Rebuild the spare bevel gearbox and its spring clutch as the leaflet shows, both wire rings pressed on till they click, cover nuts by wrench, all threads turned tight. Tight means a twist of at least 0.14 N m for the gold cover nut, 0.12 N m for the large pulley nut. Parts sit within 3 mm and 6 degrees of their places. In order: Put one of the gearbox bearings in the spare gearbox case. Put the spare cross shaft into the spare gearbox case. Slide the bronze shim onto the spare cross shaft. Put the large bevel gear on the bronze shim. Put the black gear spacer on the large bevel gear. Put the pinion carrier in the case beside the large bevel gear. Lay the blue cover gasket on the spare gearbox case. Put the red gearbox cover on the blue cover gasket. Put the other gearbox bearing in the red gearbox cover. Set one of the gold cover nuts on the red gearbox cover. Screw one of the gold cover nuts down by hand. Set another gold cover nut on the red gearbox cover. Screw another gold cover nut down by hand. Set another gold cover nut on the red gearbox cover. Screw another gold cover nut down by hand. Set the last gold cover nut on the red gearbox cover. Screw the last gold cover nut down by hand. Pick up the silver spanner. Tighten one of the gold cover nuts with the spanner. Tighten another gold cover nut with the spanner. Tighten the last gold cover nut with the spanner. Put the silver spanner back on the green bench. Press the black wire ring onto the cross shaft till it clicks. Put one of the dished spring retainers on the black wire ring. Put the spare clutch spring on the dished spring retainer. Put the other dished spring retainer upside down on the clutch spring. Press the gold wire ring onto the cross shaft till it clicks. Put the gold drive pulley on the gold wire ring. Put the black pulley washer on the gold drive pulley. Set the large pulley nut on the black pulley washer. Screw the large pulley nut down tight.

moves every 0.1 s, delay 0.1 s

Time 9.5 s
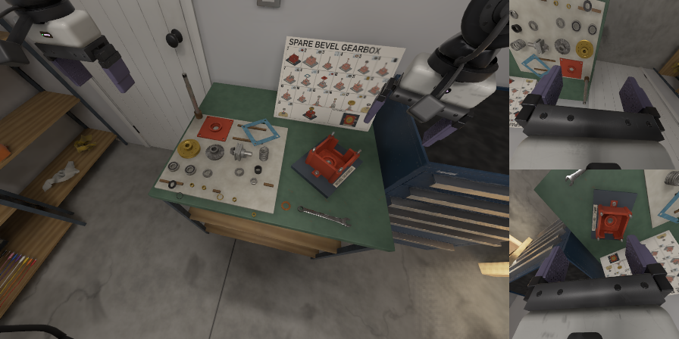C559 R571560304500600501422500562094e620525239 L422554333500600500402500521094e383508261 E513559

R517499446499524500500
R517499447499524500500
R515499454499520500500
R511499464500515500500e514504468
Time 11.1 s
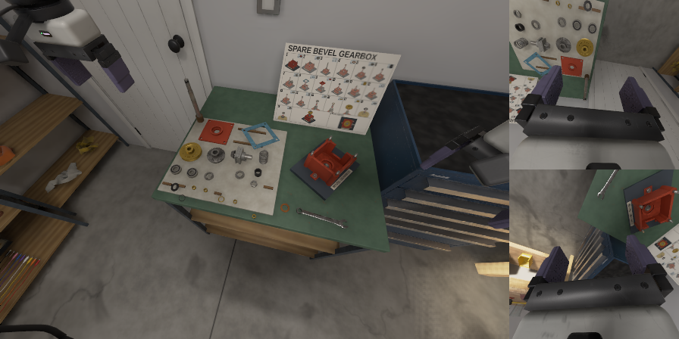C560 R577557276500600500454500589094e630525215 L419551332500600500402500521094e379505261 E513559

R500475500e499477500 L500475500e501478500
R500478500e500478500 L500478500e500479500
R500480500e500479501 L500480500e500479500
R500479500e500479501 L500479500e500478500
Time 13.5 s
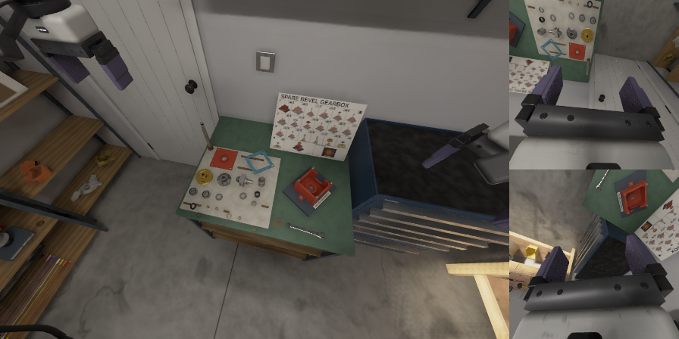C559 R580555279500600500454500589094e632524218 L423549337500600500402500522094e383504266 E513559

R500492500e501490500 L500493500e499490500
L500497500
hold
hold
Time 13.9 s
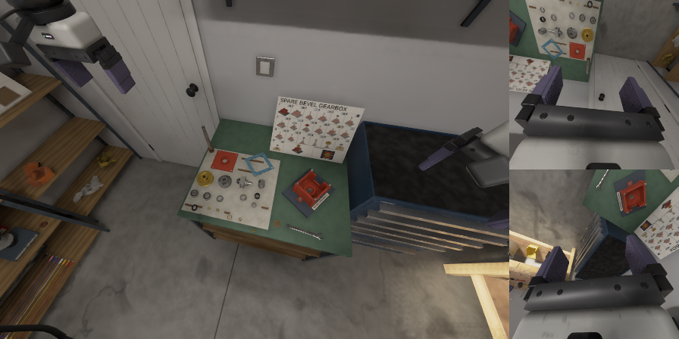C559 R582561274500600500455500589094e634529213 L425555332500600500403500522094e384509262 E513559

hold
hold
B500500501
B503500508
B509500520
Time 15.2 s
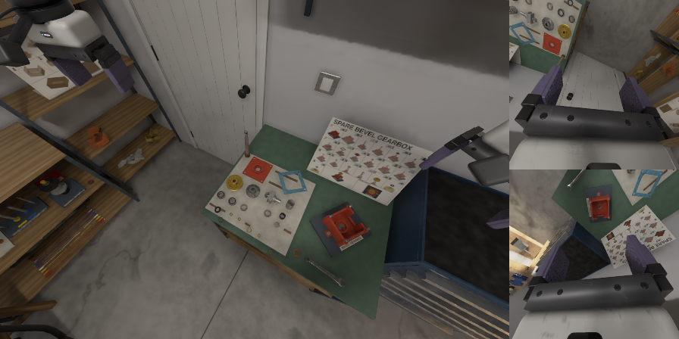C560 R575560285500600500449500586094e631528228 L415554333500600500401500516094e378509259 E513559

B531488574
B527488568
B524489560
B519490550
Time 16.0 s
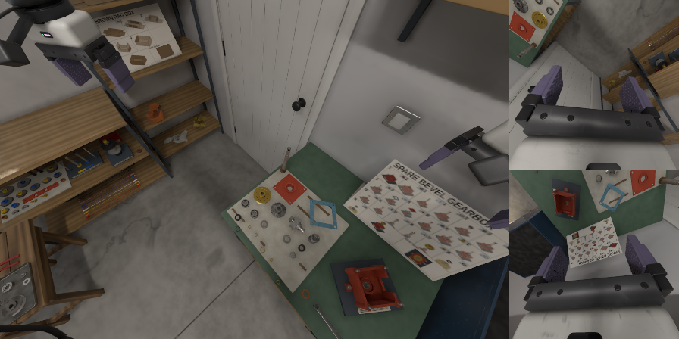C559 R579559278500600500454500589094e631527217 L421553335500600500402500522094e381507264 E513559

hold
hold
hold
hold
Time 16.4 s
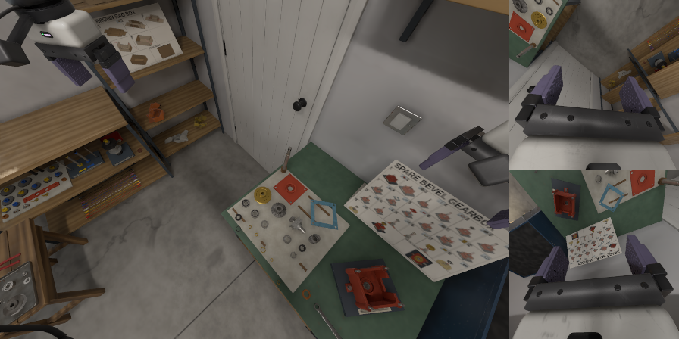C559 R579562273500600500454500589094e632530212 L421556329500600500402500521094e381510258 E513559

E494501
E474504
E443508
E408513
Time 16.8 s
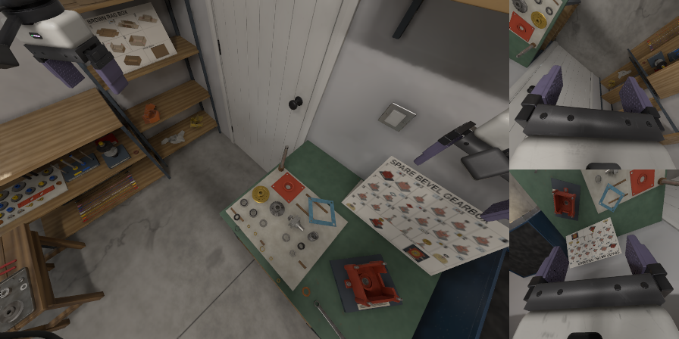C559 R578559279500600500452500588094e632527220 L419553333500600500402500520094e381507261 E508560

E379517
E360520
E355521
E364520
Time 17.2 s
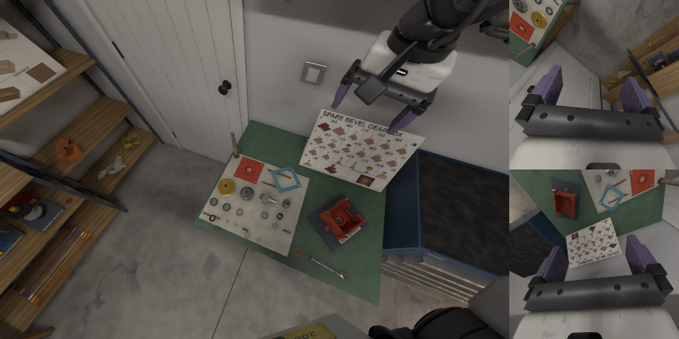C563 R550559307500600500419500559094e624527276 L384552289500600500403500476094e379507207 E477564

E387517
E420512
hold
hold
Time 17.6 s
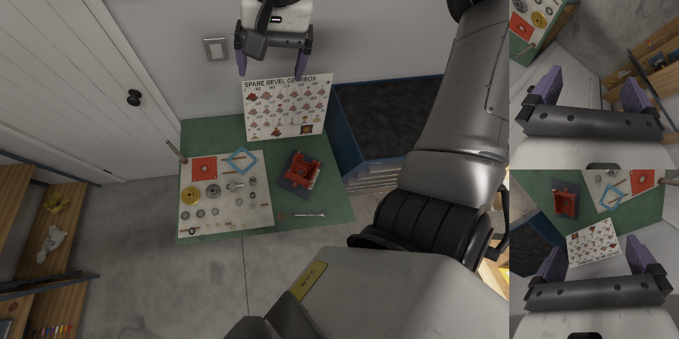C568 R509559320500600500401500512094e589527330 L373553222500600500427500432094e409507149 E454568

hold
hold
hold
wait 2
R492509494500500500460
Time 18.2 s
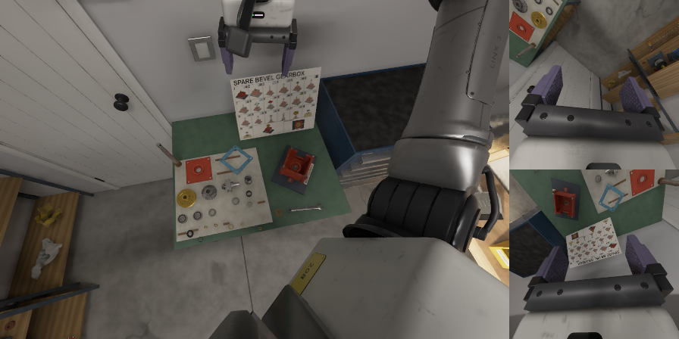C567 R500557328500600500400500503094e579525344 L374550218500600500433500425094e416505149 E453568

R484520488500500500460
R477530481500500500460
R473536478500500500464
R470539477e464499503
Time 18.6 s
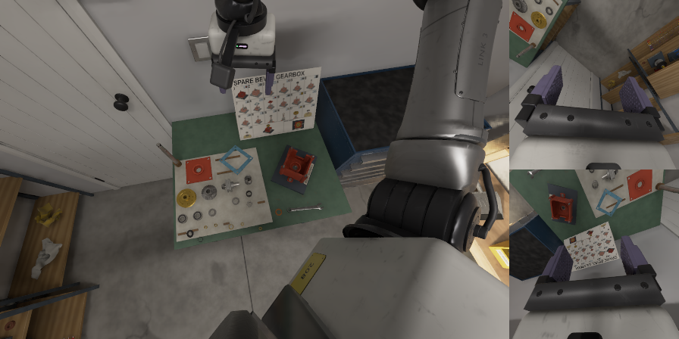C567 R492568321500600500400500503070e569525346 L374550218500600500433500425094e416505149 E453568

R470539476e461499501
R471539477499501500500e460502501
R471540477e457506501
R472542478e457509500
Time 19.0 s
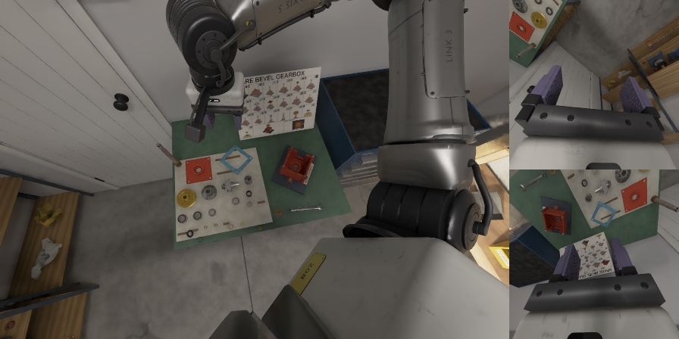C567 R479584311501600500400501504052e552525346 L374550218500600500433500425094e416504149 E453568

R473543478e457512498
R474544479e457515497
R475544480e458517496
R475545481e459520495
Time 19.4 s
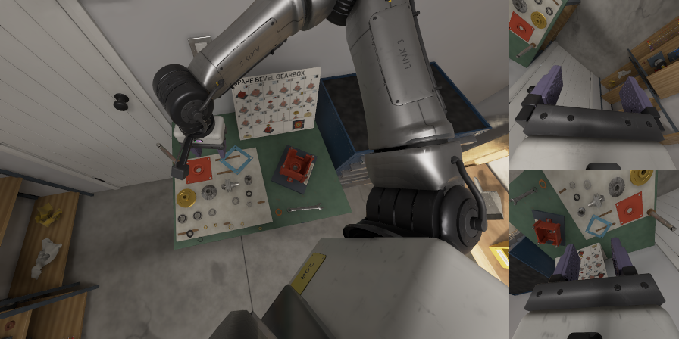C567 R469602302501600500400501504052e533531344 L374550218500600500433500425094e416504149 E453568

R476546482e460523493
R477547482e461524491
R477547483500501501500
R478548484
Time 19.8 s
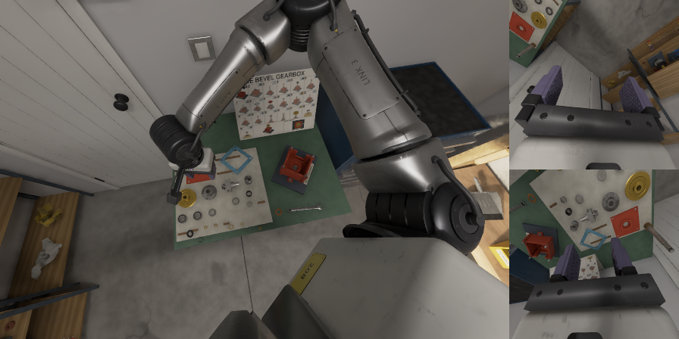C567 R459622294501600500400501504052e517541340 L374550218500600500433500425094e416505149 E453568

R479548484
R479548484
R479549485e470533484
R480549485e473534483
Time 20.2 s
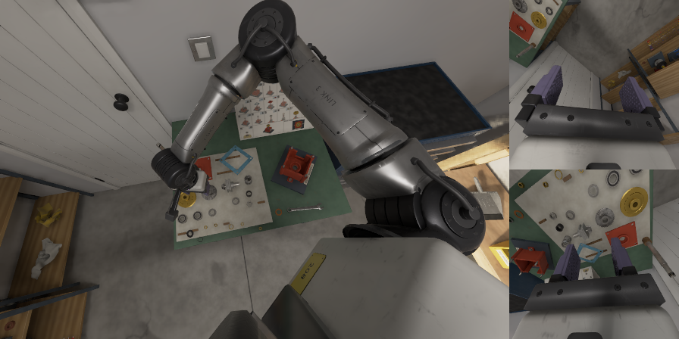C567 R450642287501600499400501505052e503555334 L374550218500600500433500425094e416505149 E453568

R480549485e474536481
R480549485e475537478
R479548485
R480549486
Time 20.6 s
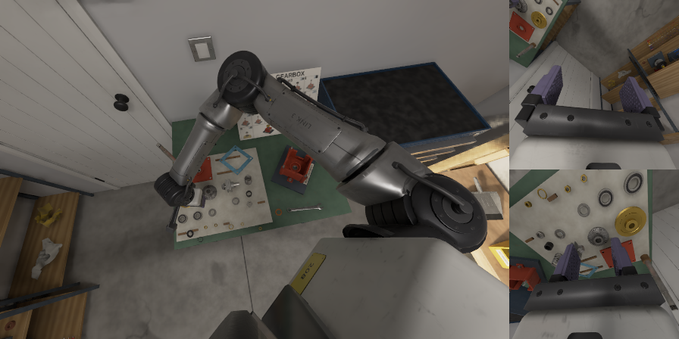C567 R442663281501600499400501505052e493571325 L374551218500600500433500425094e416505149 E453568

R481547486499501501500 L500500500
R484542488
R488536492500500500500
R493528496
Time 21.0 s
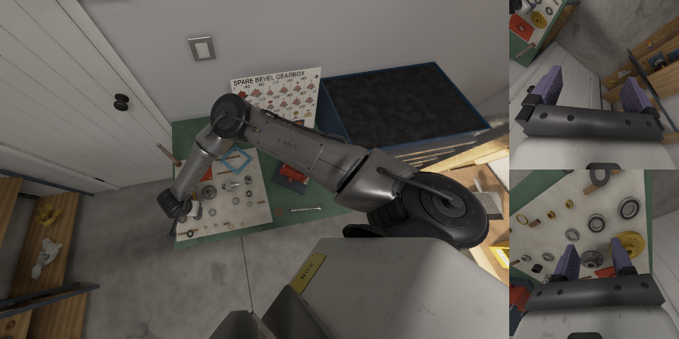C567 R436681275501600498400501505052e488586316 L374550218500600500433500425094e416505149 E453568

R496522499
R498513500
hold
hold
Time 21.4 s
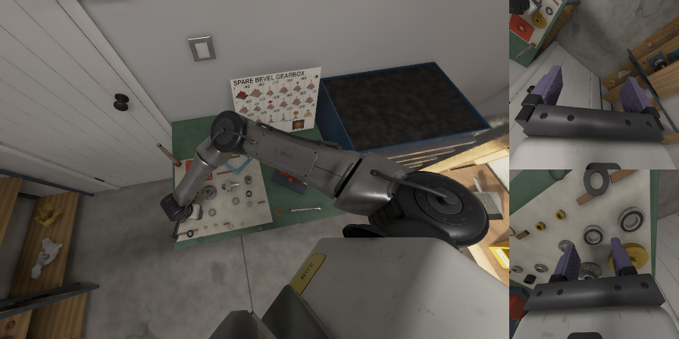C567 R435687275501600499400501505052e487591313 L374550218500600500433500425094e416505149 E453568

hold
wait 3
R501509500
R502518500501500500500
R502521499
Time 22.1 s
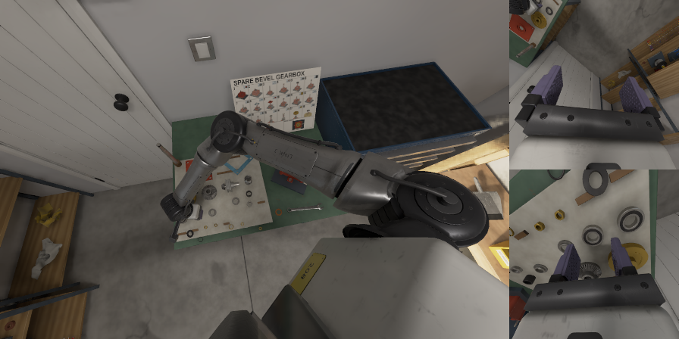C567 R435689275500600499400500505052e488594312 L374550218500600500433500425094e416505149 E453568

R501517499
R500514500e504515496
R500512500e506516498
R501508500
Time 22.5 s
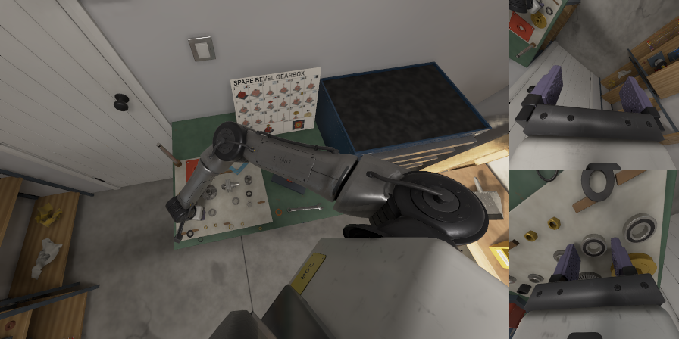C567 R435696275500600500400500505052e489600310 L374550218500600500433500425094e416505149 E453568

hold
hold
R500500500500500500481
hold
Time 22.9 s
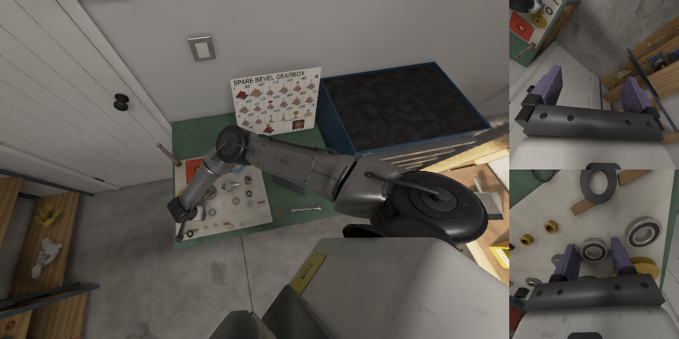C567 R435697275500600500400500505052e489601310 L374550218500600500433500425094e416505149 E453568

hold
hold
hold
hold
hold
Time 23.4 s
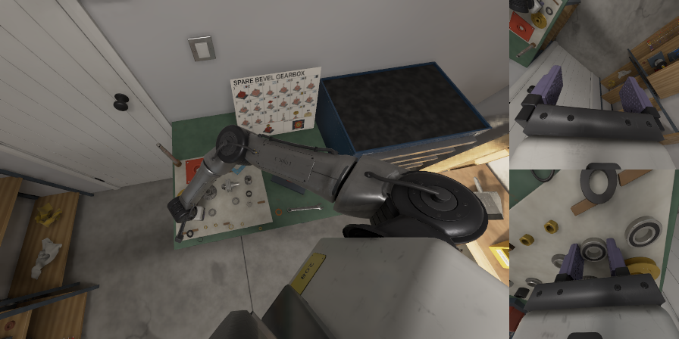C567 R435697275500600500400500505039e489601310 L374550218500600500433500425094e416505149 E453568

hold
R503487501500502500492
R508475504500505500500
R523471514500513500500
R539475521500521500500
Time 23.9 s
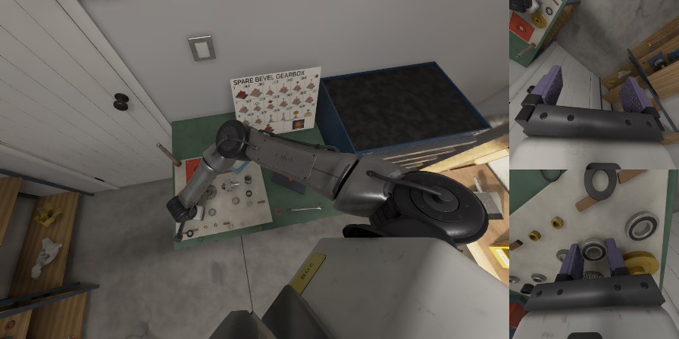C567 R438691276500600500401500510039e491594317 L374550218500600500433500425094e416505149 E453568

R549479525500525500500
R550481525500527499500
R550482525500528499500
R550482525500528499500
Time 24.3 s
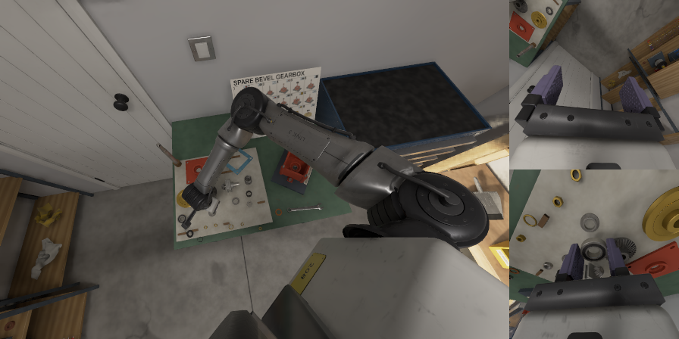C567 R457682286500600500411500545039e506586334 L374550218500600500433500425094e416505148 E453568

R551483526500528500500e547486533
R550484526500528500500e550487530
R551485526500528499500e554489527
R552486526500528499500e559494523
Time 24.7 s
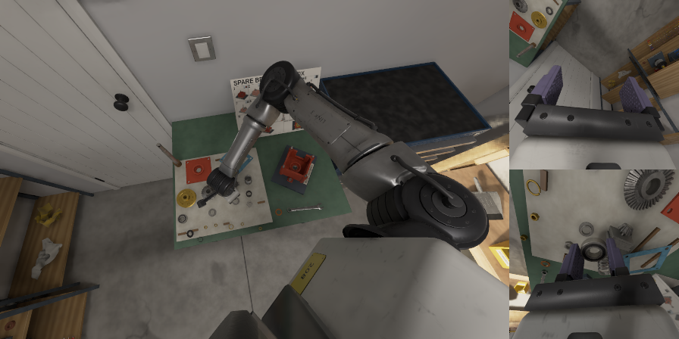C567 R478675297499600500436500577039e527581347 L374551218500600500433500425094e416505149 E453568

R551486526500527500500e570502519
R551488526500527500500e574503514
R552489526500528499500e572497509
R551490526500528499500e569491504
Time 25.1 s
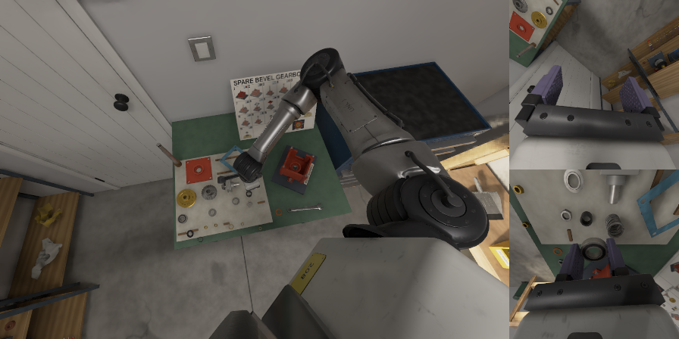C567 R499669308500600500471500596039e556581354 L374550218500600500433500425094e416505148 E453568

R551490526500528500500e571490498
R552491526500528500500e571489492
R552492525500528500500
R551493525500528500500e572492479
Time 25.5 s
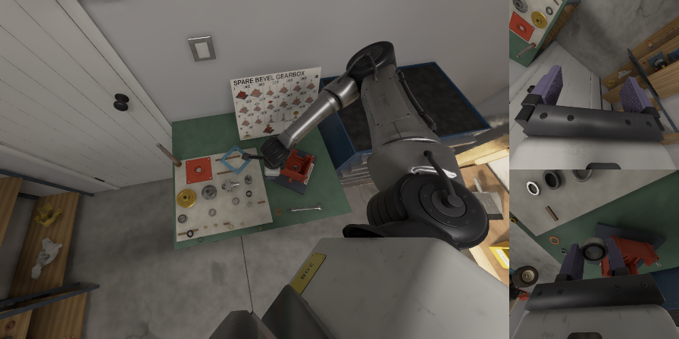C567 R521665319500600500512500599039e586576351 L374550218500600500433500425094e416505148 E453568

R552494526500529499500e569493473
R552496526500528499500
R547504524500525500500
R539515520500521500500
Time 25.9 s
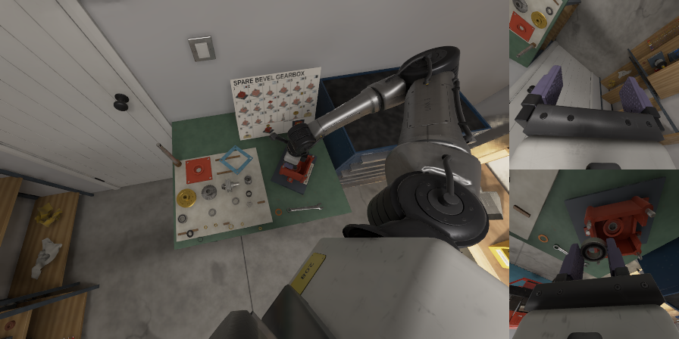C567 R542663330500600500550500586039e612573340 L374551218500600500433500425094e416505149 E453568

R523529512500513500500
R508539504
R500539500
R500531499
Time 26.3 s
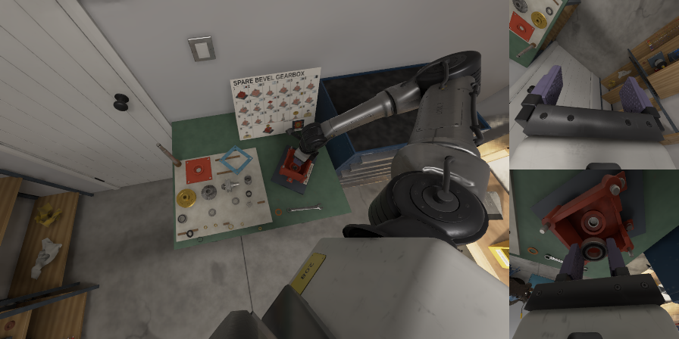C567 R550676334500600499563501577039e610576341 L374551218500600500433500425094e416505149 E453568

R501517500
hold
hold
hold
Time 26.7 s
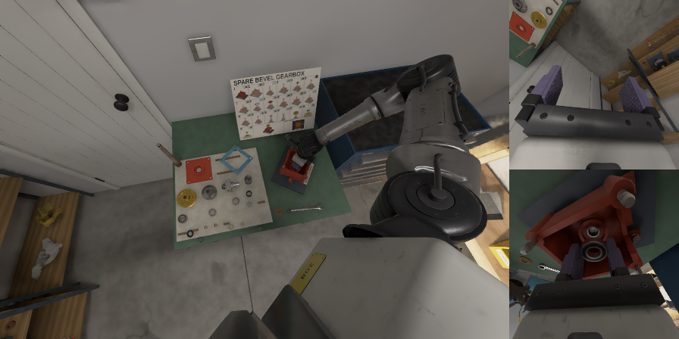C567 R550682334500600500563500578039e607578343 L374551218500600500433500425094e416505149 E453568

hold
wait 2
R498508500
R497517500500500501500
R498521500
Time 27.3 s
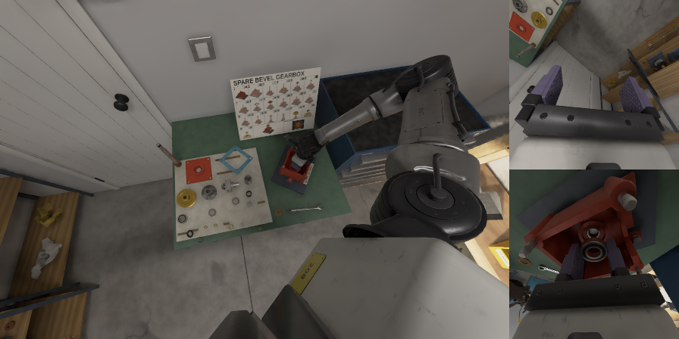C567 R550686334499600500563501578039e605580343 L374551218500600500433500425094e416505149 E453568

R500520501
R500516500
R499511500
R500505500
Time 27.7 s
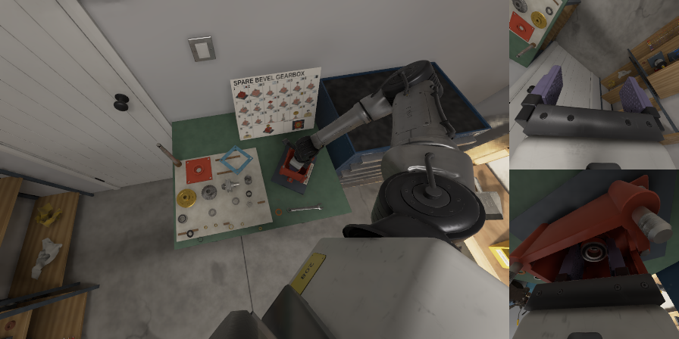C567 R550692334499600499563501578039e601583345 L374551218500600500433500425094e416505149 E453568

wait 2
R501503501
R502503502
R501503502
R500503503
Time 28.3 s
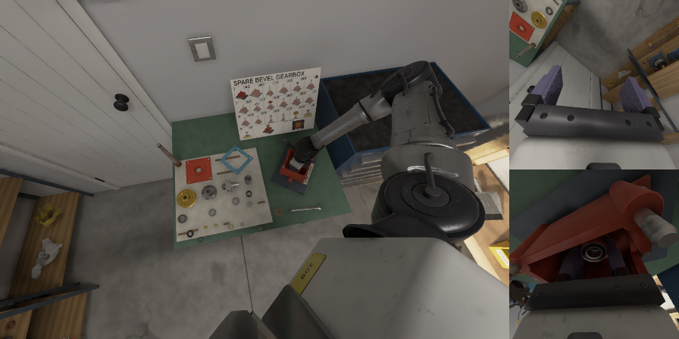C567 R550692334498600499563502578039e602583344 L374551218500600500433500425094e416505149 E453568

hold
R499503502
R498503501
R498503500
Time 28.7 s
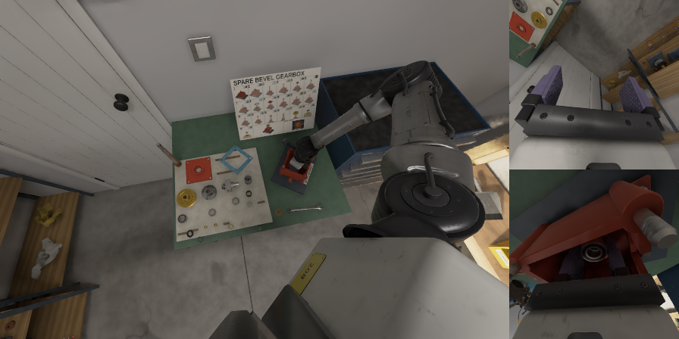C567 R549692334498600499563502578039e601583345 L374551218500600500433500425094e416505149 E453568

hold
R499503499
R500503498
hold
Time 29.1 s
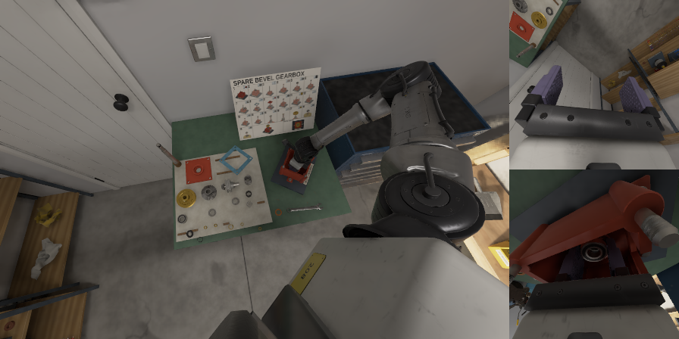C567 R549692334499600500563501578039e601583344 L374551218500600500433500425094e416505148 E453568

R501503498
R502503499
R502503500
R503502500
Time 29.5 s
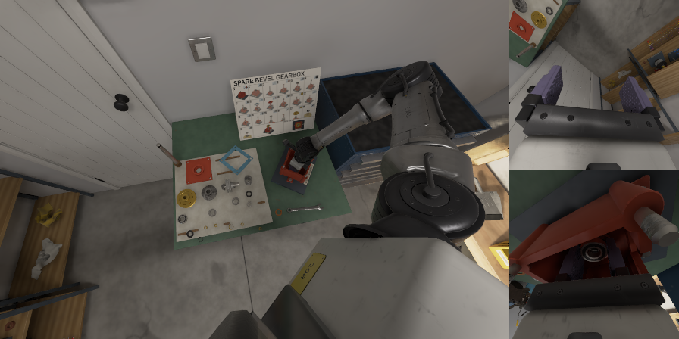C567 R550692334498600500563502578039e602583344 L374551218500600500433500425094e416505148 E453568

R502502500
R500502500
hold
hold
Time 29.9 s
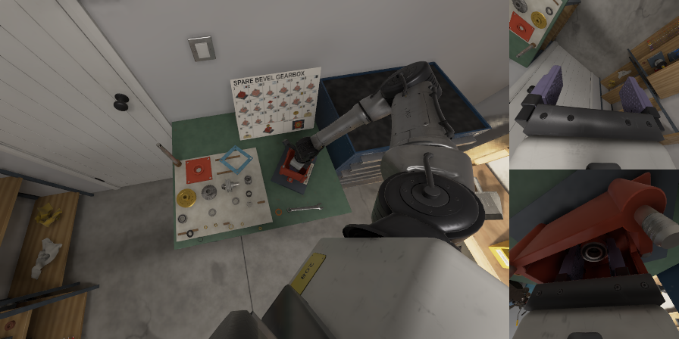C567 R550693334499600500563501578039e601584345 L374551218500600500433500425094e416505149 E453568

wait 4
R501500500
hold
hold
hold
